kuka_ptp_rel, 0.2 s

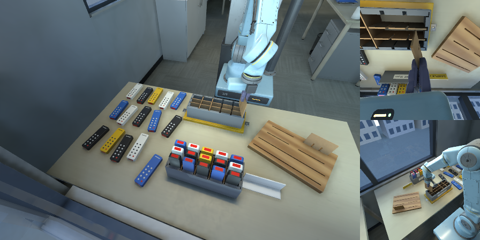R joints 3 13 10 121 -17 54 -19, 449 41 174, 0 0 -100, -24 97 0, 2. Torso joints 466. Base. Camera 999 -17 624, -61 -26 -75, -33 94 -5

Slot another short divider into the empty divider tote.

PTP_REL {A1 4.24, A2 -1.88, A3 -2.99, A4 2.74, A5 1.90, A6 -1.26, A7 -0.45}
GRIP(0.0)
